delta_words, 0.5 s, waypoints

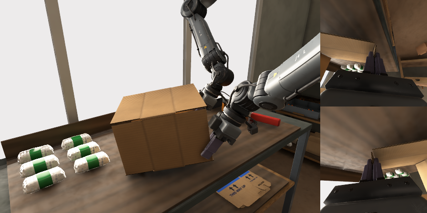R 129 364 824, -53 85 0, 0 1 -100, 7. L 131 364 562, -52 85 -1, 2 0 -100, 7. Base. Camera 1325, -1 35 94, 100 3 0

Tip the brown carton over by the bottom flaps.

R right 16 up 65 away 12 ccw 1 tipright 15 close 7 L right 20 up 65 away 14 tipaway 1 tipright 15 close 7 B500500500
